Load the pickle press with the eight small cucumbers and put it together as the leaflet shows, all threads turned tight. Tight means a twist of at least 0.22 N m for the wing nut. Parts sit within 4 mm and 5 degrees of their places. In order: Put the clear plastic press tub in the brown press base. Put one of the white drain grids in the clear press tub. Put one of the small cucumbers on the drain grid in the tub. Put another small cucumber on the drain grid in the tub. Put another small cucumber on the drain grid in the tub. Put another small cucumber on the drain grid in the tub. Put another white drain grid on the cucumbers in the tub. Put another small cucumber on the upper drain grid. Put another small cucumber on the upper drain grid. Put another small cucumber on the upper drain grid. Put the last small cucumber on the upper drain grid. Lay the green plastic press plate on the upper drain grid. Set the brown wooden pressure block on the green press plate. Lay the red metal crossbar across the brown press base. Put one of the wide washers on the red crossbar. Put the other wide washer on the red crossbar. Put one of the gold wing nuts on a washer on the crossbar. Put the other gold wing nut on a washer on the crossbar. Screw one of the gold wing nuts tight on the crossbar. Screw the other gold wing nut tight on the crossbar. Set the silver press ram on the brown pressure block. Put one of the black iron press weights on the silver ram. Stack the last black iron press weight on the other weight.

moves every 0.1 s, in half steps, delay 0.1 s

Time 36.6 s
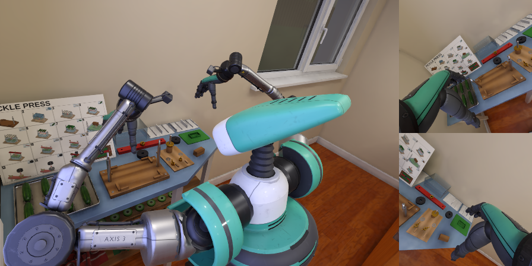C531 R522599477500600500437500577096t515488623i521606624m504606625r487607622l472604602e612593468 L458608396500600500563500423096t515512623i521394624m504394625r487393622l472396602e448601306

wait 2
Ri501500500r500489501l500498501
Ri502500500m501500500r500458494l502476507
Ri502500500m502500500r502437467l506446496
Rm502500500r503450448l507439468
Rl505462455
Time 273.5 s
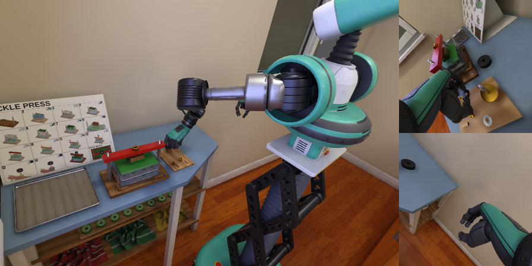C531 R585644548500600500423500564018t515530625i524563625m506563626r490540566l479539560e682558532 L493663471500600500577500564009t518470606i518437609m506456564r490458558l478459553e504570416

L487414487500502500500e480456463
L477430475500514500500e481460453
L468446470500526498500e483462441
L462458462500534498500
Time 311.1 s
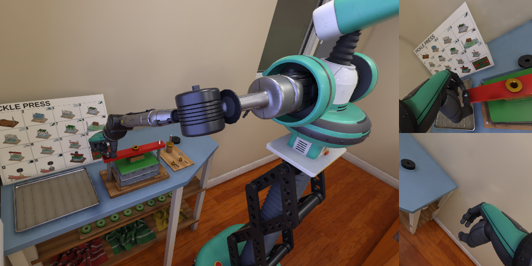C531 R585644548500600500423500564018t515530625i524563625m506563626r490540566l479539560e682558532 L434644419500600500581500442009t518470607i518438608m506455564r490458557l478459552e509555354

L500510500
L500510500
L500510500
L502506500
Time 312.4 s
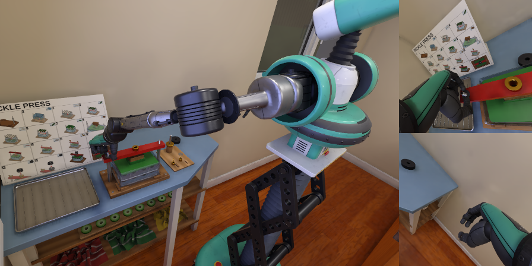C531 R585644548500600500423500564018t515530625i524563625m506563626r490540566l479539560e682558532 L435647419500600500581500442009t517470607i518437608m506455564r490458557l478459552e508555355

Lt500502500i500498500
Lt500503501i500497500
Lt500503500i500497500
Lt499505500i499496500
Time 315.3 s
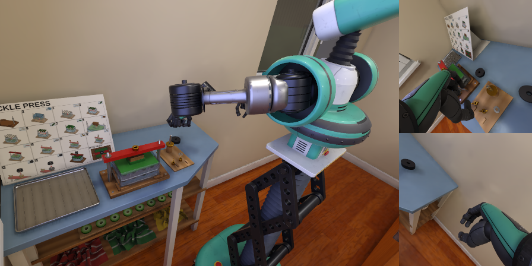C531 R585644548500600500423500564018t515530625i524563625m506563626r490540566l479539560e682559532 L499639475500600500594500535019t517477606i517430608m506456574r490459566l478461559e501570404

L532570528e527538547
L521580517e524538531
L510584507e523534523
L504586502
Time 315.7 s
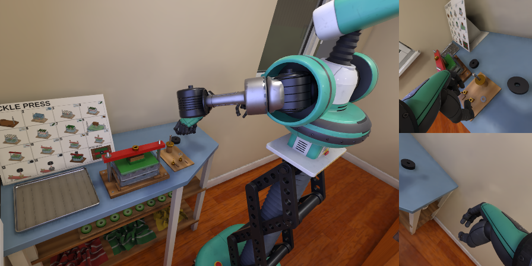C531 R585644548500600500423500564018t515530625i524563625m506563626r490540566l479539560e682558532 L506656482500600499591501542019t517477606i517430608m506456574r490459566l478461559e508580416

L500578500
L500564500
L500544500
L500522498
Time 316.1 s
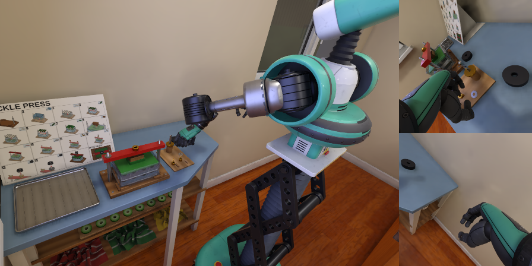C531 R585644548500600500423500564018t515530625i524563625m506563626r490540566l479539560e682558532 L507670482500600499591500541019t517477606i517430608m506456574r490459566l478461559e512585418

hold
hold
L500498500
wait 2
L496506498500492500500
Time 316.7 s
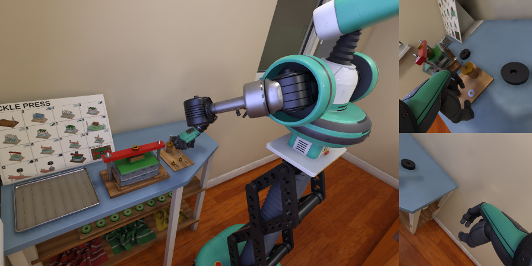C531 R585644548500600500423500564018t515530625i524563625m506563626r490540566l479539560e682558532 L507673482500600500591500541019t517477606i517430608m506456574r490459566l478461559e513586419

L492514496500486500500
L490522495500482500500
L488526497500482500500
L492528498500488500500
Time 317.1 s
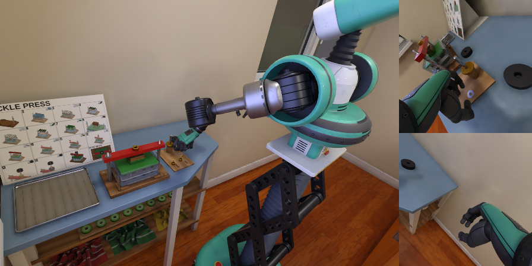C531 R585644548500600500423500564018t515530625i524563625m506563626r490540566l479539560e682558532 L505676481500600500587500549019t517477606i517430608m506456574r490459566l478461559e515588420

L496528498
L498518498
hold
hold
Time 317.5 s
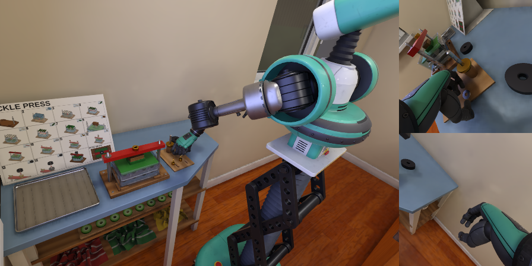C531 R585644548500600500423500564018t515530625i524563625m506563626r490540566l479539560e682558532 L504681481500600500584500554019t517477606i517430608m506456574r490459566l478461559e517591422

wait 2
L500500500
L500502500
hold
L500502500t500495500i500505500
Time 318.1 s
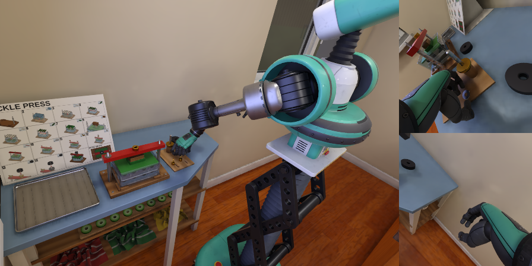C531 R585644548500600500423500564018t515530625i524563625m506563626r490540566l479539560e682558532 L504682481500600500584500554019t517477606i517430608m506456574r490459566l478461559e517591422

hold
Li501505500
Lt501498500i501505500
Li501505500
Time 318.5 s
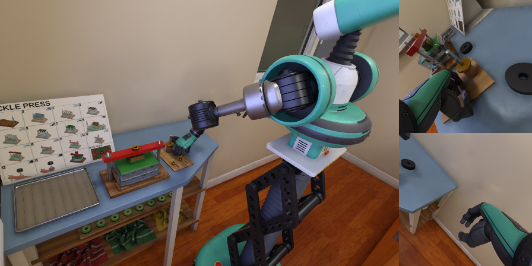C531 R585644548500600500423500564018t515530625i524563625m506563626r490540566l479539560e682558532 L504682481500600500584500554012t517472606i518435608m506456574r490459566l478461559e518591422

Lt500498500i500505500
Lt500501500i500501500
L502502500t500498499i500502499m500500499r500500498l501500499
Lt500497498i500503498m500500497r500500497l501500497
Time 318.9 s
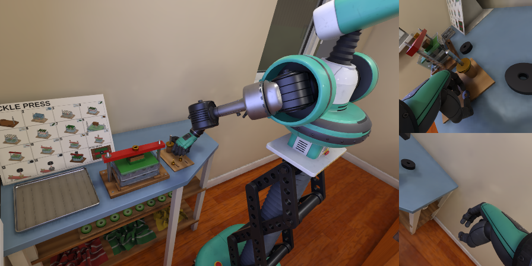C531 R585644548500600500423500564018t515530625i524563625m506563626r490540566l479539560e682558532 L504682481500600500584500554010t517472606i518438608m506456574r490459566l478461559e518591422

Lt500496499i500504499
Lm500500497r500500497l501500497
Li501505498m500500497r500500497
Lm500500497l500500498
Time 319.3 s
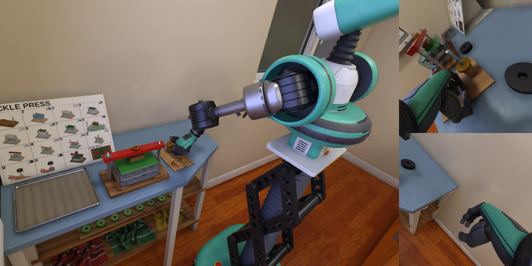C531 R585644548500600500423500564018t515530625i524563625m506563626r490540566l479539560e682558532 L504682481500600500584500554009t517471607i518437608m506456570r490460562l479461555e518591422

Lm500500497r500500497l500499498
hold
Lt500497498m500500497r500499498l500499498
hold
L500490500
L500470500m500499499r500499499l500499500
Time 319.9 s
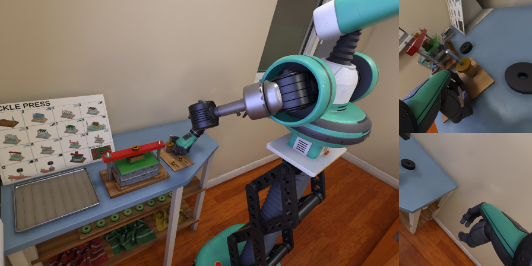C531 R585644548500600500423500564018t515530625i524563625m506563626r490540566l479539560e682558532 L504682481500600500584500554009t517471607i518437608m506456566r490459559l479459553e518591422

L498444500
L498424500
L498414496
L496412492e467462478
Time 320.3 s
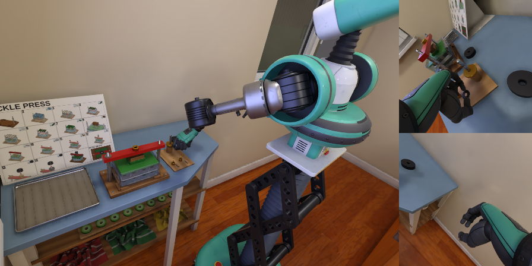C531 R585644548500600500423500564018t515530625i524563625m506563626r490540566l479539560e682558532 L504671481500600500584500554010t517471607i518437608m506455565r490458558l478459552e513587419

L485416479500504500500e464458466
L472422459500510500500e461456442
L461432440500516500500e462454420
L452444425500520500500e467454406
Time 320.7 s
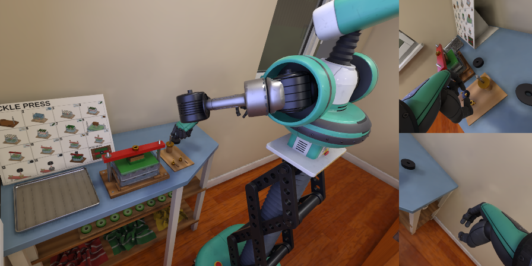C531 R585644548500600500423500564018t515530625i524563625m506563626r490540566l479539560e682558532 L501653477499600500586500550010t517471607i518437608m506455565r490458558l478459552e506579410

L447452419498520500500e476454397
L447454419498520500500e486454397
L450456421500522500500e496452396
L450460423500522500500
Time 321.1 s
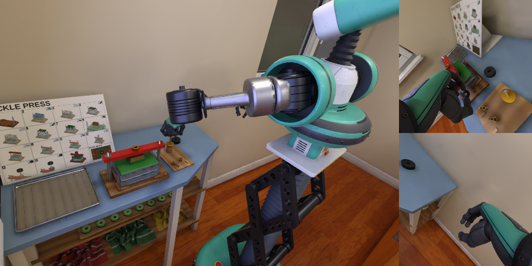C531 R585644548500600500423500564018t515530625i524563625m506563626r490540566l479539560e682558532 L488641458499600500594500535010t517471607i518437608m506455565r490458558l478459552e500566383

L459476438500516498500
L476506463500508500500
L489522485498502500500
L496514496
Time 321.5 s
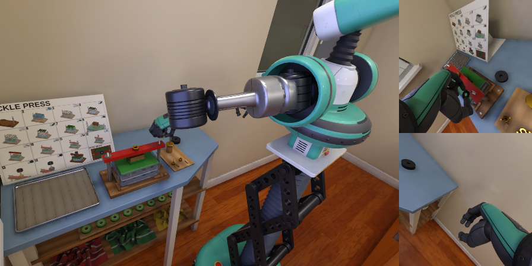C531 R585644548500600500423500564018t515530625i524563625m506563626r490540566l479539560e682558532 L481639447500600501597500525010t517471607i518437608m506455565r490458558l478459552e502562372

hold
hold
hold
hold
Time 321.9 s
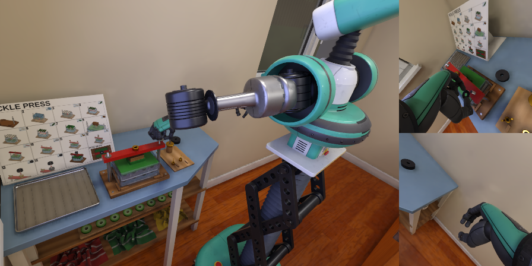C531 R585644548500600500423500564018t515530625i524563625m506563626r490540566l479539560e682558532 L481640447500600500597500526010t517471607i518437608m506455565r490458558l478459552e502562372

L498500502
L496502506502500500500
L495504510
L495504510502502498500
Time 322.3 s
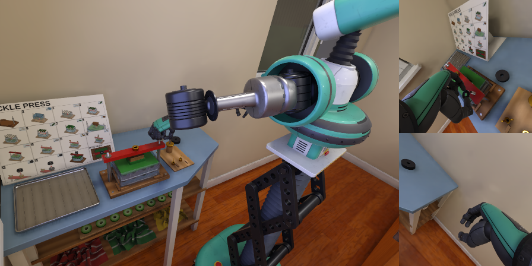C531 R585644548500600500423500564018t515530625i524563625m506563626r490540566l479539560e682558532 L480640447500600501597500526010t517471607i518437608m506455565r490458558l478459552e502563373

L494504508
L494504506
L496504504
L498504502
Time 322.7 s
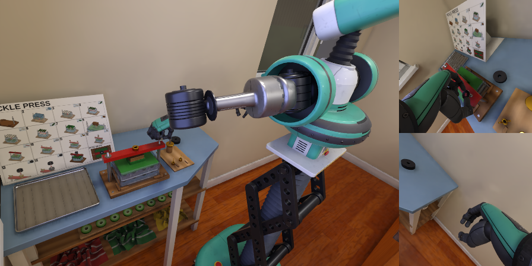C531 R585644548500600500423500564018t515530625i524563625m506563626r490540566l479539560e682558532 L479641449501600501597499525010t517471607i518437608m506455565r490458558l478459552e501563374

L500508502
L500510500
L500510500
L500496500
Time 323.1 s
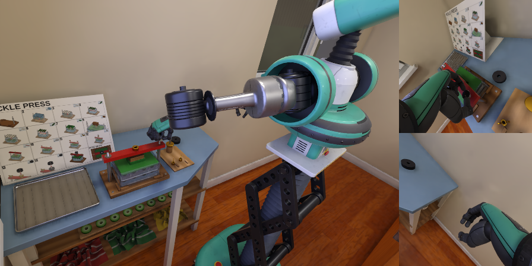C531 R585644548500600500423500564018t515530625i524563625m506563626r490540566l479539560e682558532 L479643449501600501597499525010t517471607i518437608m506455565r490458558l478459552e501564375

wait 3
L500500500
hold
hold
L500498502500500498500
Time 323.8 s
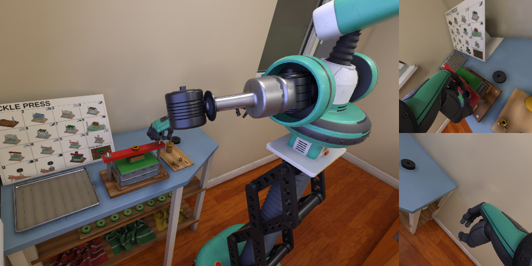C531 R585644548500600500423500564018t515530625i524563625m506563626r490540566l479539560e682558532 L479642449501600501597499525010t517471607i518437608m506455565r490458558l478459552e501564375

L500498502498500498500
hold
L500500500
L500506500
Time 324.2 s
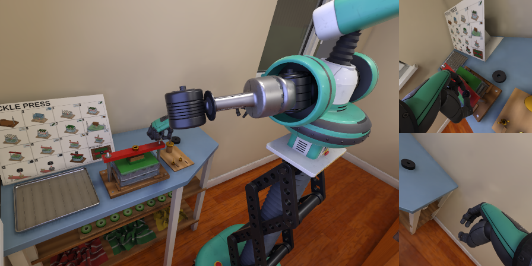C531 R585644548500600500423500564018t515530625i524563625m506563626r490540566l479539560e682558532 L479642450502600500597498525010t517471607i518437608m506455565r490458558l478459552e501564375

L500510500
L502512500
L500498500
hold
